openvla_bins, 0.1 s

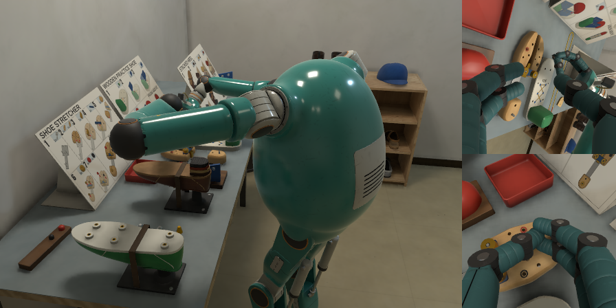R -224 -92 1707, -52 82 -24, -76 -30 58, 0, tips 0 -3 144, 12 2 146, -12 3 146. L -219 -85 1489, -18 23 96, -14 -97 21, 30, tips 0 24 146, 12 -23 147, -12 -23 146. Base. Camera 834, 0 -88 -48

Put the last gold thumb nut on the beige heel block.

128 128 128 129 128 128 0 128 128 128 128 128 128 128 128 128 113 134 117 133 115 111 61 128 128 128 128 128 128 128 128 128 128 128 128
